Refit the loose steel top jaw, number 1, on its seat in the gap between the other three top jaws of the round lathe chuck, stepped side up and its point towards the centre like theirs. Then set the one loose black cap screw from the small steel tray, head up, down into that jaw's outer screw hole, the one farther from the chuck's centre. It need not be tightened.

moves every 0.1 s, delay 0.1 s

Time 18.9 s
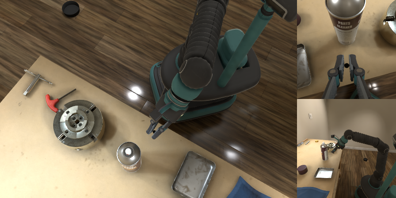C569 R506700305457579457427499569009e559689416

R449483518499505502500
R446484510499505502500
R445487503499504502500
R444491498499504502500
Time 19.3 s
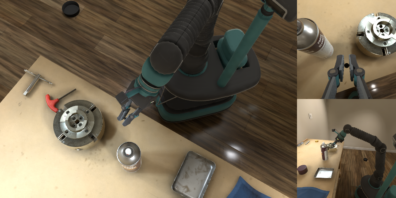C569 R484694312453578458432498573009e554690414

R444495494498504501500
R443500492498504501500
R443506492499504501500
R445513493499504501500
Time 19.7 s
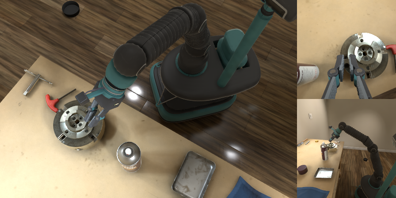C569 R461692309450577459436499577009e540697401

R449519494499503501500
R460523496500502500500
R473527497500502500500
R487521499
